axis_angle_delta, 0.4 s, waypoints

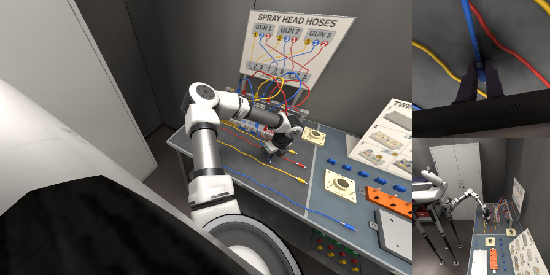R 728 -14 17, 3 5 -100, 80 -59 0, 13. Base. Camera 236 42 595, 56 36 -75, 53 -85 0

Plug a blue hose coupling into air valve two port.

position: -0.3 0.4 2.9; rotation: -0.03 -0.60 -0.80 3.0; gripper: 0.0
base: 0.0 0.0 0.0
